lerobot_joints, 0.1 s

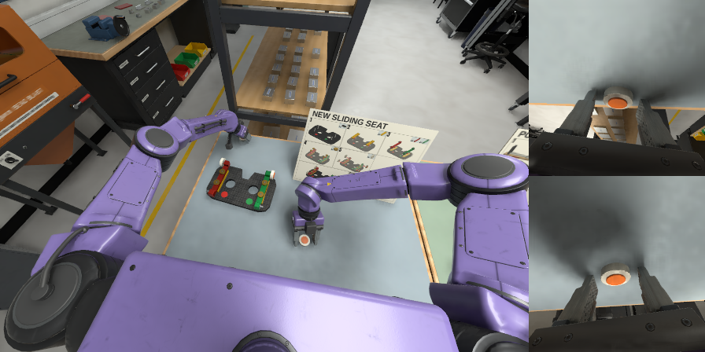R joints 95 28 52 113 87 80 37, 276 -112 18, -49 -11 -87, 21 -98 0, 60. L joints 85 18 51 42 -52 -36 10, 743 219 19, 48 -15 -87, 30 95 0, 60. Torso joints 824. Base. Head 9 58. Camera 118 11 676, 52 8 -85, 16 -99 0
{"right_j1.pos": 94.6, "right_j2.pos": 27.8, "right_j3.pos": 51.9, "right_j4.pos": 113.4, "right_j5.pos": 87.4, "right_j6.pos": 79.5, "right_j7.pos": 37.3, "right_grip.pos": 64, "left_j1.pos": 85.5, "left_j2.pos": 18.2, "left_j3.pos": 51.4, "left_j4.pos": 41.8, "left_j5.pos": -52.1, "left_j6.pos": -36.0, "left_j7.pos": 9.7, "left_grip.pos": 64, "t1.pos": 824.2, "forward.pos": 0.0, "left.pos": 0.0, "turn_left.pos": 0.0, "pan.pos": 9.0, "tilt.pos": 58.1}

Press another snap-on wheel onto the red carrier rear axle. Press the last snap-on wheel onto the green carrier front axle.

{"right_j1.pos": 94.8, "right_j2.pos": 27.7, "right_j3.pos": 51.9, "right_j4.pos": 113.4, "right_j5.pos": 87.3, "right_j6.pos": 79.8, "right_j7.pos": 37.0, "right_grip.pos": 21, "left_j1.pos": 85.5, "left_j2.pos": 18.2, "left_j3.pos": 51.4, "left_j4.pos": 41.9, "left_j5.pos": -52.1, "left_j6.pos": -36.0, "left_j7.pos": 9.8, "left_grip.pos": 21, "t1.pos": 824.2, "forward.pos": 0.0, "left.pos": 0.0, "turn_left.pos": 0.0, "pan.pos": 9.0, "tilt.pos": 58.1}
